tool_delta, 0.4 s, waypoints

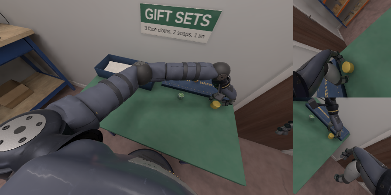R 466 341 62, -2 100 -5, 16 6 99, 60, tips 15 9 124, 24 84 126, 6 84 125, -10 41 66, -21 39 60. L 391 451 297, 5 98 17, -95 0 31, 51, tips 15 -14 124, 24 -80 125, 6 -79 126, -10 -40 66, -21 -39 60. Base. Camera 495, 0 81 58, 100 0 0

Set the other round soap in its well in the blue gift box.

R500500500500500500501t500500500i500501499m500501499r500500500l501500499 L506497517500500500471t500485500i500512500m500511500r500500499l500500500 B500500500
